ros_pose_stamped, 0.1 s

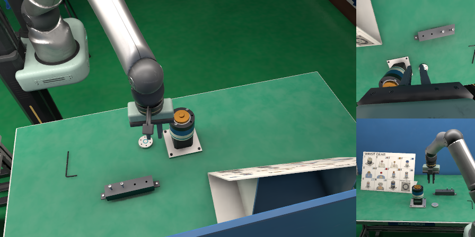R 322 -491 152, 0 0 -100, -99 11 0, 20. Camera 291 -962 827, 13 60 -79, 97 -23 -2
pose: {position: {x: 0.3222, y: -0.4908, z: 0.1516}, orientation: {x: -0.666, y: 0.746, z: 0.001, w: 0.000}}
gripper: {position: 0.0199}

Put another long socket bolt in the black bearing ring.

pose: {position: {x: 0.2960, y: -0.5073, z: 0.1376}, orientation: {x: -0.764, y: 0.646, z: 0.001, w: 0.000}}
